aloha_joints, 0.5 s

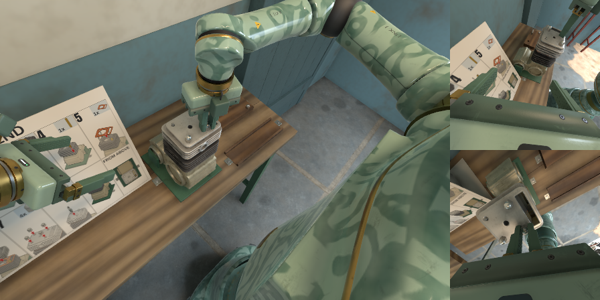R joints 96 25 -91 109 -125 108 67, 417 -63 1009, 0 1 -100, -30 -95 -1, 13. L joints 45 53 -35 103 -99 80 -71, 490 185 1023, 15 -80 -58, -98 -19 1, 110. Torso joints 344. Base. Camera 177 209 1457, 30 -47 -83, -69 -71 15
[0.792, 0.920, -0.606, 1.804, -1.730, 1.395, -1.243, 1.00, 1.677, 0.439, -1.581, 1.901, -2.184, 1.885, 1.167, 0.11, 0.344, 0.000, 0.000, 0.000]

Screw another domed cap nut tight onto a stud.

[0.792, 0.920, -0.606, 1.805, -1.730, 1.395, -1.242, 1.00, 1.672, 0.438, -1.574, 1.902, -2.192, 1.896, 1.251, 0.07, 0.344, 0.000, 0.000, 0.000]
